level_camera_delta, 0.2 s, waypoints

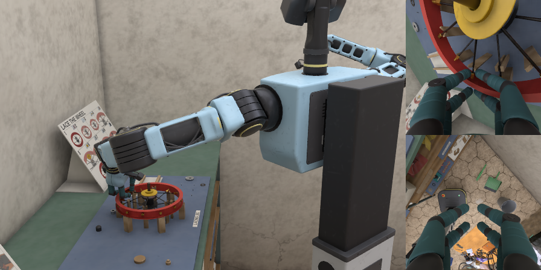R 401 350 1557, 0 100 0, 80 0 59, 13, tips 19 -14 131, 19 15 131, -19 15 131, -19 -14 131. L -272 597 1308, 6 84 54, -34 53 -78, 6, tips 19 11 130, 19 -11 130, -19 -8 129, -19 9 130. Base. Camera 683, -1 30 95, 100 2 0

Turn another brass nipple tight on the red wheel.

R500500500t500501500i500500500m500499500 L503494500483507513504t500503500i500498500m500495501r500505501 B500500500
